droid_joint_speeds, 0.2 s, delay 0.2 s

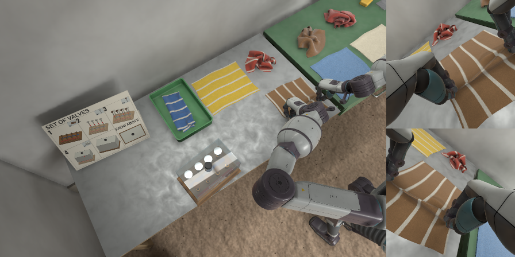R joints 133 49 -103 131 52 -78 88, 653 -100 44, 0 0 -100, 100 0 0, 0, tips 20 49 153, 31 57 153, 7 61 153. L joints 142 48 -113 128 54 -63 80, 672 94 44, 0 0 -100, -98 20 0, 0, tips 20 -51 153, 31 -59 154, 6 -61 154. Torso joints 289. Base. Camera 415 822 1268, 37 -20 -91, -58 -81 -6

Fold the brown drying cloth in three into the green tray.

[0.08, 0.00, 0.10, -0.02, 0.15, -0.05, -0.08, 1.00, 0.000, 0.000, 0.000, 0.000, 0.000, 0.000, 0.000, 0.000, 0.000, 0.08, 0.01, 0.08, -0.01, 0.16, -0.05, -0.09, 1.00, 0.000, 0.000, 0.000, 0.000, 0.000, 0.000, 0.000, 0.000, 0.000, 0.000, 0.000, 0.000, 0.00]
